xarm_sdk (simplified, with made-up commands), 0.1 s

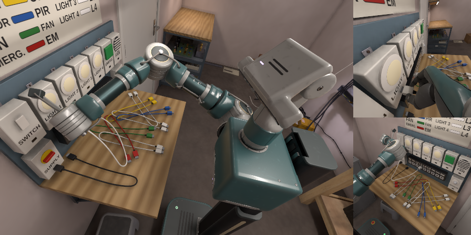R 662 -33 252, 68 1 -74, -3 -100 -4, 7, tips 14 32 124, 15 63 126, 7 45 63, -10 43 56, -22 42 51. Base. Camera 254 312 738, 3 -71 -71, -97 -19 15
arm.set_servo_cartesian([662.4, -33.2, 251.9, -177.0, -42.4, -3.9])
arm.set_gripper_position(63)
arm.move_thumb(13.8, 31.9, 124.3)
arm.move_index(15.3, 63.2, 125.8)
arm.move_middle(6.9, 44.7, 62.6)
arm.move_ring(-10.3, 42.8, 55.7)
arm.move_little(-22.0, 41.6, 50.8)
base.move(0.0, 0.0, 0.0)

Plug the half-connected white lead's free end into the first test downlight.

arm.set_servo_cartesian([667.6, -32.4, 251.4, -177.0, -42.5, -3.9])
arm.set_gripper_position(0)
arm.move_thumb(20.7, 68.6, 106.3)
arm.move_index(22.4, 26.2, 106.8)
arm.move_middle(6.9, 44.8, 62.6)
arm.move_ring(-10.7, 42.3, 56.2)
arm.move_little(-21.6, 41.6, 50.9)
base.move(0.2, 0.0, 0.0)
